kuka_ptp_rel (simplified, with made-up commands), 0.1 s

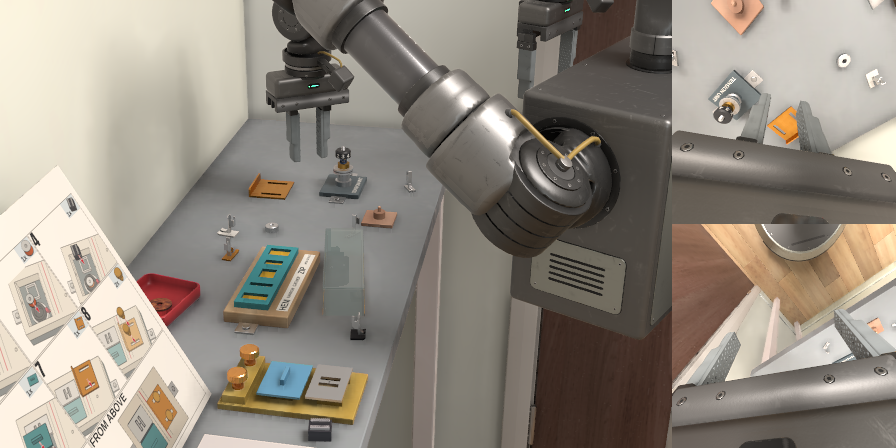R joints 164 27 -114 142 -40 49 -146, 273 -160 1051, 0 0 -100, 0 100 0, 110. L joints 127 5 -118 91 -65 36 145, 531 71 954, 0 0 -100, 50 87 0, 31. Torso joints 585. Base. Camera -437 1256 1562, 55 -71 -43, -79 -61 -1

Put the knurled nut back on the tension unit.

R: PTP_REL {A1 -0.01, A2 -0.06, A3 -0.01, A4 -0.11, A5 -0.03, A6 0.07, A7 -0.06}
L: PTP_REL {A1 0.08, A2 2.76, A3 -0.99, A4 2.20, A5 0.32, A6 -1.13, A7 -0.96}
